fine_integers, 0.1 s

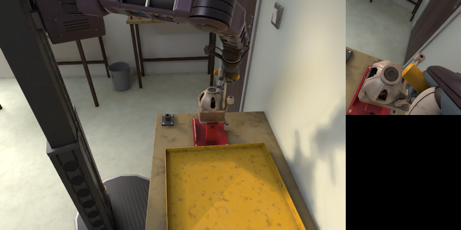R 469 -171 276, -33 -17 -93, 61 71 -35, 55, tips 11 -11 103, 16 34 55, 3 80 105, -8 29 51, -17 27 50. Base. Camera 53 -822 767, 26 74 -62, 93 -36 -4
46878,-17149,27646,-10273,-26713,4150,5517,1139,-1051,10303,1643,3419,5455,341,8033,10541,-803,2933,5098,-1657,2745,5020,0,0,0

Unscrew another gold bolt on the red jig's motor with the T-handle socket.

46859,-17185,27417,-10236,-26735,4149,5632,1147,-1031,10266,1651,3652,5133,415,8049,10536,-847,3185,4869,-1516,2727,4978,-2,18,-2
